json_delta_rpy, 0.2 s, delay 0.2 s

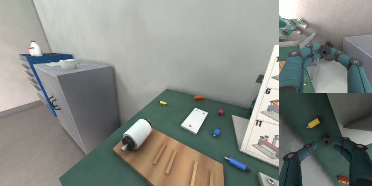R 522 -489 39, 1 1 -100, -52 86 0, 38, tips 0 -28 145, 12 27 147, -12 27 147. L 386 384 224, 0 0 -100, 71 71 0, 20, tips 0 19 145, 12 -19 147, -12 -18 146. Base. Head 0 26. Camera 200 0 267, 90 0 -44, 0 -100 0

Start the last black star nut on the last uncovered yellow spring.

{"right": {"position": {"x": -0.2, "y": 0.2, "z": -2.3}, "grip": 0.18, "thumb": {"thumb_x": 0.0, "thumb_y": 3.0, "thumb_z": 0.0}, "index": {"index_x": 0.0, "index_y": -4.1, "index_z": 0.0}, "middle": {"middle_x": 0.0, "middle_y": -3.7, "middle_z": 0.0}}, "left": {"grip": 0.03}}
